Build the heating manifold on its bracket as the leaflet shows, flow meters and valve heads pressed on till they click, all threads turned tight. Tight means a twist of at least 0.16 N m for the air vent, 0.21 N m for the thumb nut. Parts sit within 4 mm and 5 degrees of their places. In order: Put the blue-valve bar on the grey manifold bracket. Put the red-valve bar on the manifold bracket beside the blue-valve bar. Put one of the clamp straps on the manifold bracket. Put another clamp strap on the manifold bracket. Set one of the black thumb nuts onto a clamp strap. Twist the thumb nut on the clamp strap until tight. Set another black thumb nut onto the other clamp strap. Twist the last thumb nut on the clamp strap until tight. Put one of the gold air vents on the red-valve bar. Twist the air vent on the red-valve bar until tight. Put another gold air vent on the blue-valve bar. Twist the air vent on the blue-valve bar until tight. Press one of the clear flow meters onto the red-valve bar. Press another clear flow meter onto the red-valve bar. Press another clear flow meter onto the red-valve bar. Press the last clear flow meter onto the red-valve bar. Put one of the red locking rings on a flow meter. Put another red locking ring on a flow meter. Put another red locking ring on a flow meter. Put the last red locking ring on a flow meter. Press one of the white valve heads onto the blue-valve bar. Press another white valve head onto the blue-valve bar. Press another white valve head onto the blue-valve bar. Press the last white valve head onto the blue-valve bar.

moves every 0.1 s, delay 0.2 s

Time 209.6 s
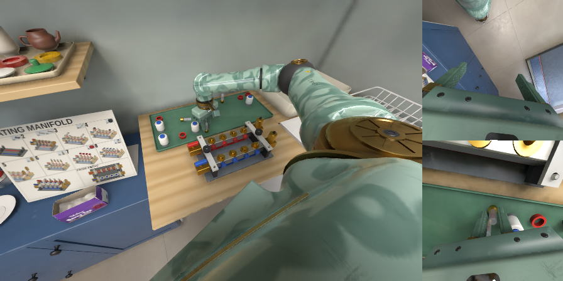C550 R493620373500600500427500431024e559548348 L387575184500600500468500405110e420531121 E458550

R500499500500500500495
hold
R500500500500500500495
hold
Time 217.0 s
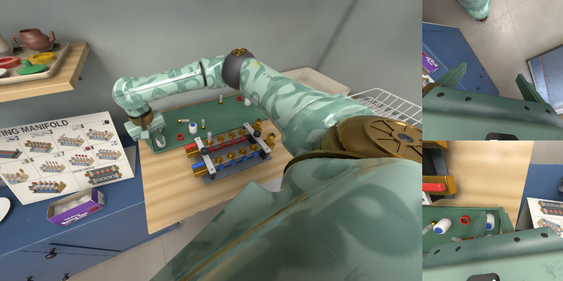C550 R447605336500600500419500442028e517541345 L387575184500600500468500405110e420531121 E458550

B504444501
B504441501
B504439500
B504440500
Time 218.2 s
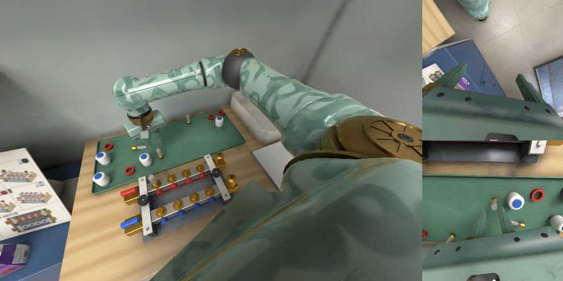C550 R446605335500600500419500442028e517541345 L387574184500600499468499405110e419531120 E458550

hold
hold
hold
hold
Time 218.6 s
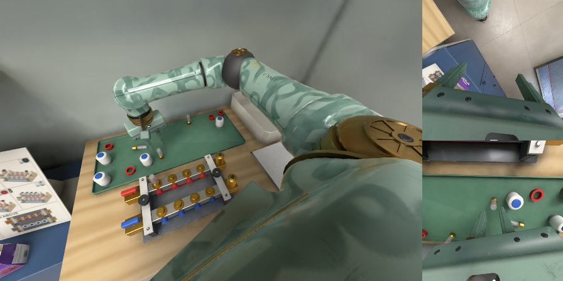C550 R447605335500600500419500442028e518541346 L387575184500600500468500405110e420531121 E458550

hold
hold
hold
R500508499
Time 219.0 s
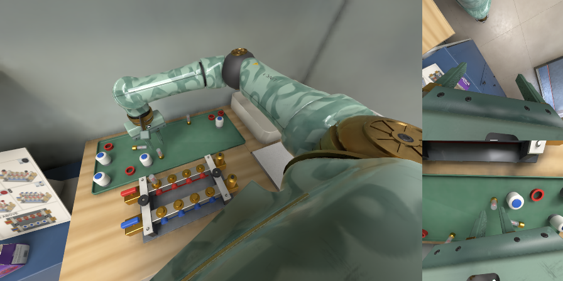C550 R447605336500600500419500442028e518541346 L387575184500600500468500405110e421531121 E458550

R499517497
R500524497
R500525499
R501523500
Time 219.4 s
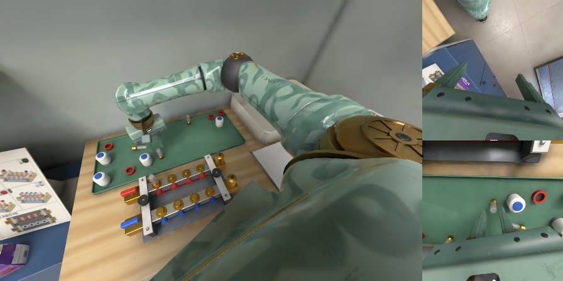C550 R446610335500600500419500442028e517543346 L387575184500600500468500405110e420531121 E458550

R501520500
R501512500
hold
hold
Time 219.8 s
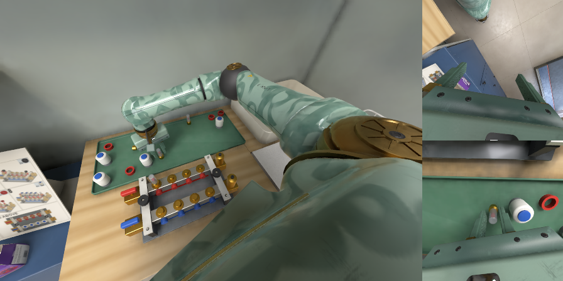C550 R447619335500600500419500442028e517549345 L387575184500600500468500405110e420531121 E458550

R500499500500499500495
hold
R500500500500500500495
hold
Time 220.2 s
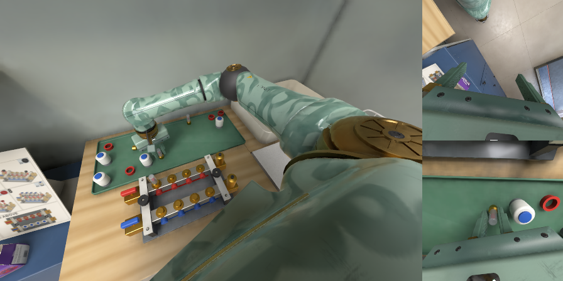C550 R446619335500600500419500441023e517550345 L387575184500600500468500405110e420531121 E458550

R501500499500500500495
hold
R500499500500500500495
hold
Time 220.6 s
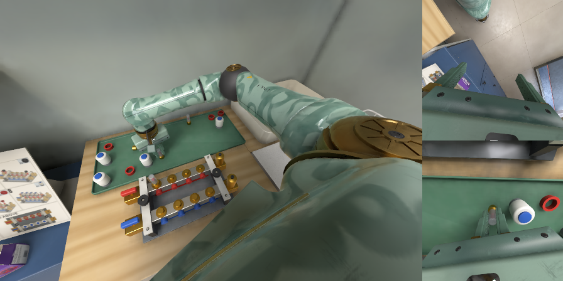C550 R446619335500600500419500441015e517550344 L387575184500600500468500405110e420531121 E458550

hold
hold
R503488495
R507476489500498500500
R514470477500496500500
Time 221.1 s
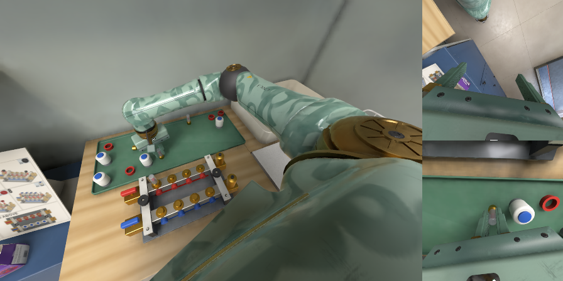C550 R446619335500600500419500441015e517550344 L387575184500600500468500405110e420531121 E458550

R521471466499494500500
R525472459499494500500
R526472457499493500500
R526473458500493499500
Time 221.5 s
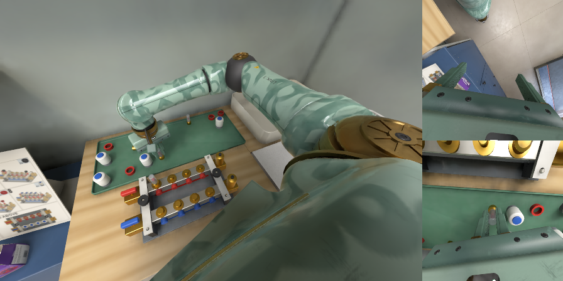C550 R452608326499600500422500437015e520542347 L387575184500600500468500405110e420531121 E458550

R525476461500494499500
R519488470499495499500
R512500480
R505504490
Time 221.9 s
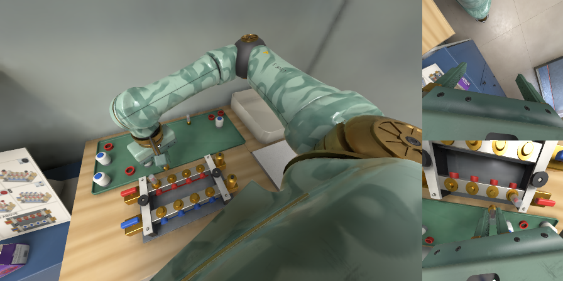C550 R462598309499600501428500430015e523533347 L387575184500600500468500405110e420531121 E458550

R502502497
R501500499500499500500
hold
R500500500
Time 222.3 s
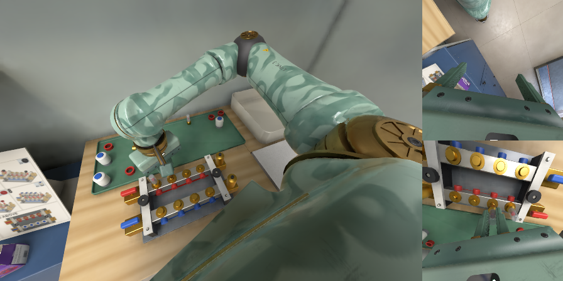C550 R465598303500600500430500429015e522533347 L387575184500600500468500405110e421531121 E458550

R500502500
R501504499
R501506498
R501507499
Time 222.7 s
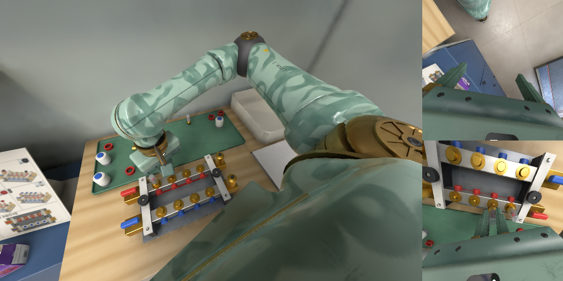C550 R465598303500600500431500428015e522533347 L387575184500600500468500405110e420531121 E458550

R501508500
R501507500
R500504500
R500502500
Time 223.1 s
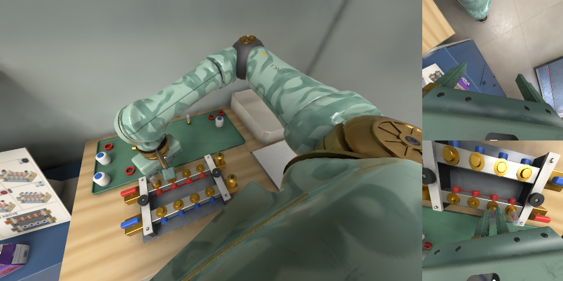C550 R465601303500600500431500428015e522535347 L387575184500600500468500405110e420531121 E458550

hold
hold
R500503499500500500504e500506500
R500507499
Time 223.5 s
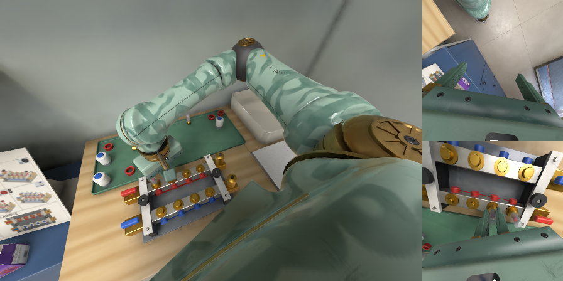C550 R465603303500600500431500428015e522536347 L387575184500600500468500405110e420531121 E458550

R500509500
R500511500
hold
R500510499
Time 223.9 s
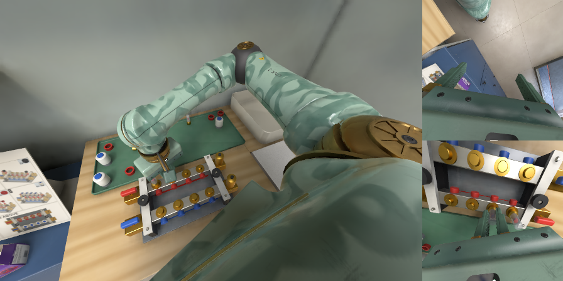C550 R465604303500600500431500428015e521538347 L387575184500600500468500405110e420531121 E458550

hold
hold
R500504499
R500499499
R500498499
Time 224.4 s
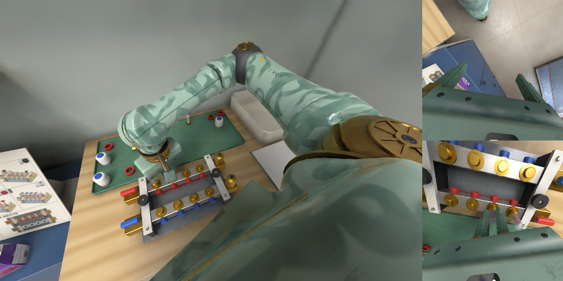C550 R465604303500600500431500428015e521538347 L387575184500600500468500405110e420531122 E458550

hold
hold
hold
R500498499500500500510
R500498499500500500507
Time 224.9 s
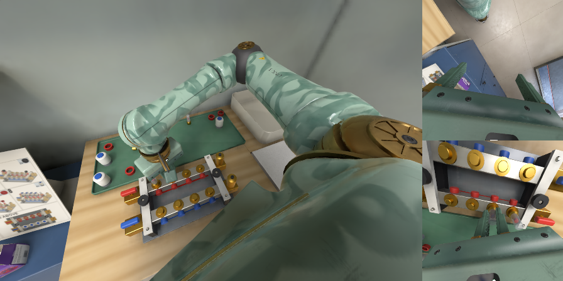C550 R465604303500600500431500428015e522538347 L387575184500600500468500405110e420531121 E458550

hold
R500499500
R500497501
R500486501
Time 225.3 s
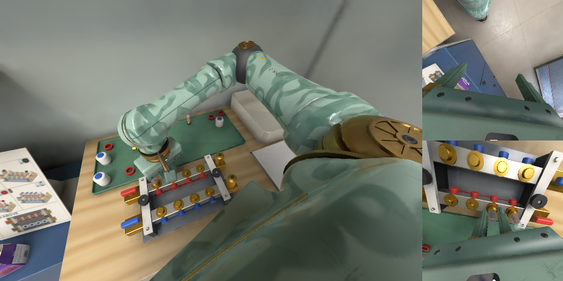C550 R465604303500600500431500428022e522538347 L387575184500600500468500405110e420531121 E458550

R500473502
R501466511
R502468524500501500503
R503484539
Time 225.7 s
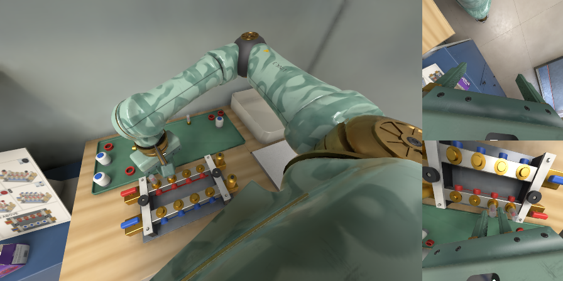C550 R465596304500600500431500428022e522533347 L387575184500600500468500405110e420531121 E458550

R504503548e526511506
R504513554e526519506
R504514555500501499503e522518504
R504514555
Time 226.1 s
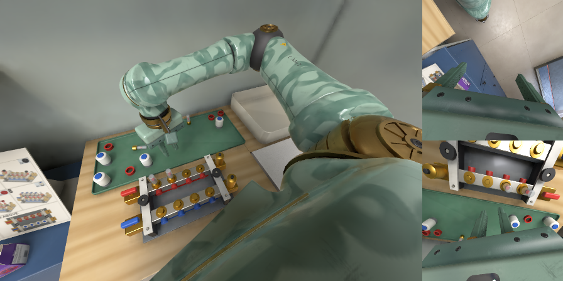C550 R467592321500600500430499429025e532530349 L387575184500600500468500405110e420531121 E458550

R504514554
R504514554
R504514555501501500503
R504514555
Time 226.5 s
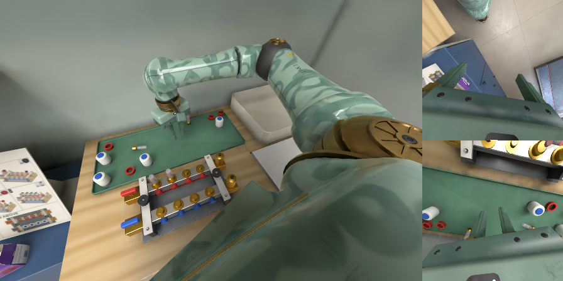C550 R468597344500600499429500429028e540537350 L387575184500600500468500405110e420531121 E458550

R503514555
R503513554501501501500
R503514553
R503512548
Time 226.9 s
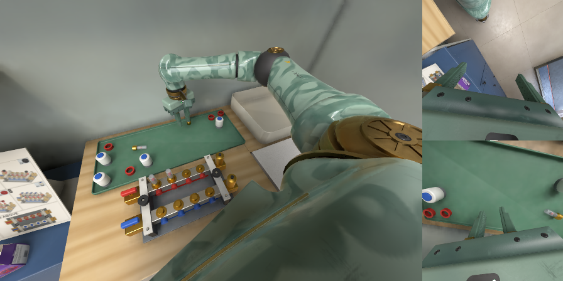C550 R470603367500600500429500430031e541542350 L387575184500600500468500405110e420531121 E458550

R502510540501500500503
R501506523
R499502508
hold
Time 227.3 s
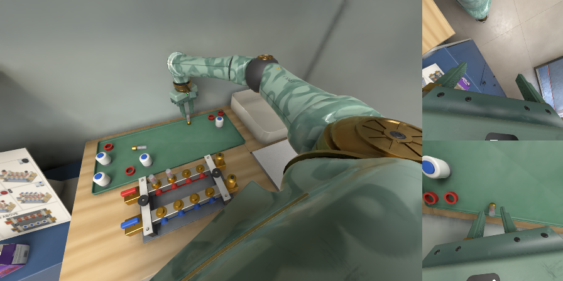C550 R472608385500600499428499431034e535546349 L387575184500600500468500405110e420531121 E458550

hold
R500500500
hold
hold
hold
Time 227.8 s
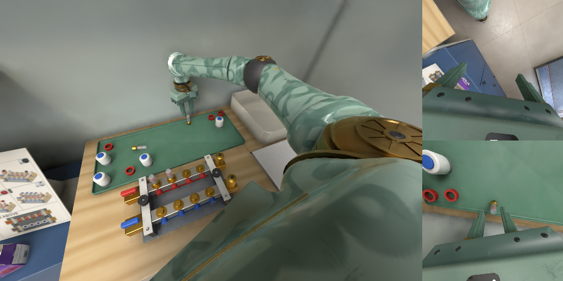C550 R472608386500600500428500431034e534546349 L387575184500600500468500405110e420531121 E458550

R498511501500501500500
R497523502
R498528502
R499524501
R500515500
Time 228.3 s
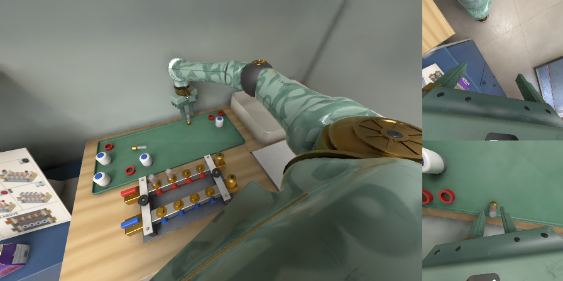C550 R471614387500600500427500431034e532549349 L387575184500600500468500405110e420531121 E458550

hold
hold
R500499500500500500495
hold
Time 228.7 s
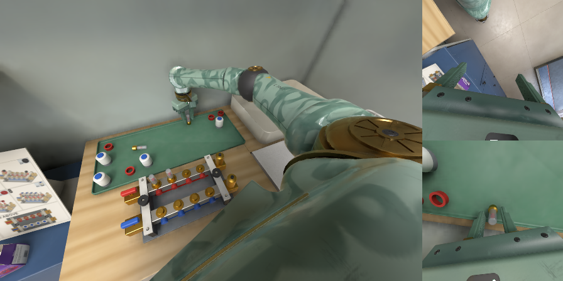C550 R471619387500600500427500431034e531552348 L387575184500600500468500405110e420531121 E458550

R500499499500500500495
hold
R501500500500500500495
hold
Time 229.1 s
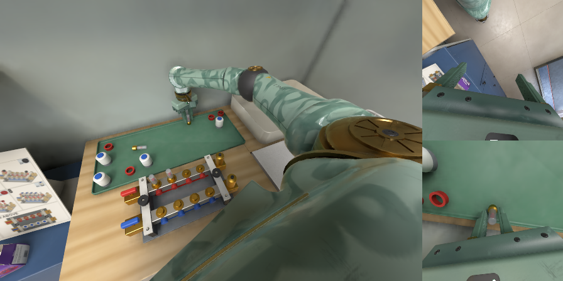C550 R470619387500600500427500431024e531552348 L387575184500600500468500405110e420531121 E458550

R500500500500500500495
hold
R500499500500500500495
hold
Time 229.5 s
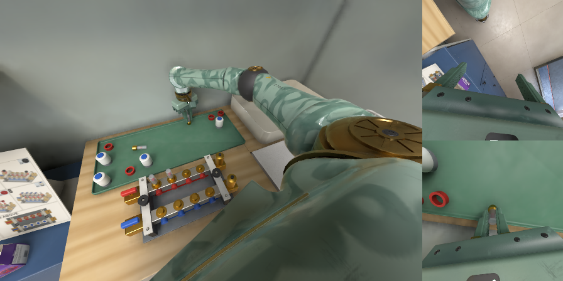C550 R471619387500600500427500431015e531552348 L387575184500600500468500405110e420531121 E458550

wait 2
R501489495
R501480487
R503479473
R504483459500499500500
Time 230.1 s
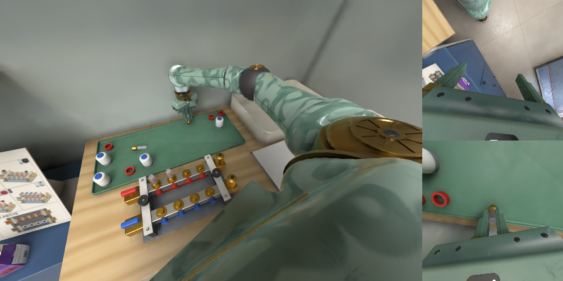C550 R471617386500600501427500431015e532551348 L387575184500600500468500405110e421531121 E458550

R505486452
R505487449
R505487449
R504488449499499499500
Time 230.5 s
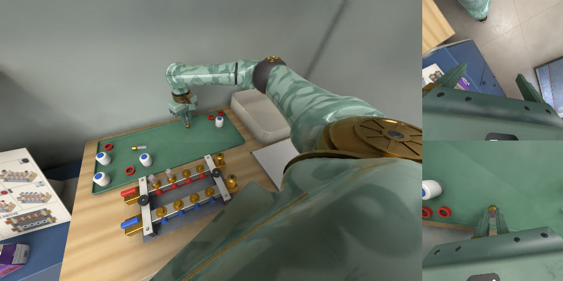C550 R472610369499600501428501431015e541547350 L387575184500600500468500405110e420531121 E458550

R504487449
R504487449499499500500
R505486449
R505487450499499500500
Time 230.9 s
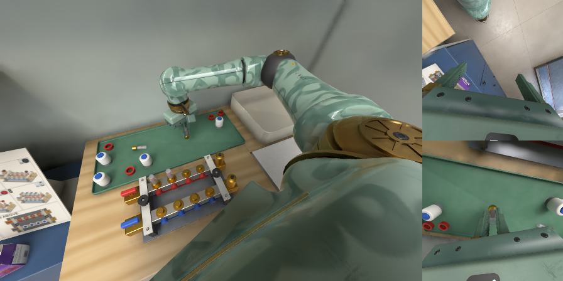C550 R473604348500600501429501430015e545543350 L387575184500600500468500405110e420531121 E458550

R504487450
R504487450
R504487449
R504489452500499500500
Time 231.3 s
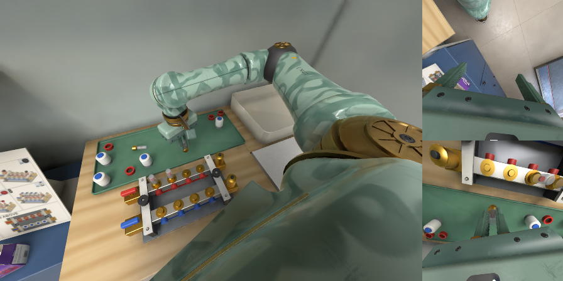C550 R475599327499600501430500429015e544539350 L387575184500600500468500405110e420531121 E458550

R503498465
R502507479
R501508491
R500503498499500500500
